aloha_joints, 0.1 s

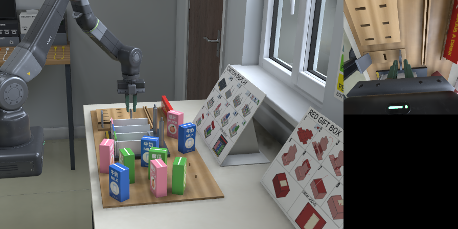R joints -36 48 84 0 47 -53, 520 255 892, 0 0 -100, 100 -1 0, 16. Torso joints 492. Base. Camera 285 -1617 1575, 20 92 -35, 98 -20 2
[-0.632, 0.842, 1.472, -0.007, 0.825, -0.920, 0.14, 0.492, 0.000, 0.000, 0.000]

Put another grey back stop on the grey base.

[-0.634, 0.859, 1.476, -0.007, 0.802, -0.918, 0.14, 0.493, 0.000, 0.000, 0.000]
